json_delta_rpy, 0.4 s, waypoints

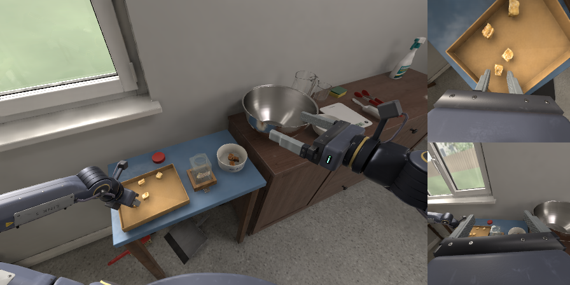R 388 -167 427, 74 66 -16, 65 -75 -8, 110. L 402 311 45, 27 -9 -96, -31 -95 0, 37. Base. Camera 52 2 707, 71 1 -71, 2 -100 0

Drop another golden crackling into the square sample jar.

{"right": {"position": {"x": 0.3, "y": 0.0, "z": -0.1}}, "left": {"position": {"x": 6.0, "y": -2.2, "z": -23.8}, "rotation": {"roll": 0.1, "pitch": 0.0, "yaw": -1.2}}, "base": {"forward": -0.1, "left": 0.0, "turn_left": 0.0}}
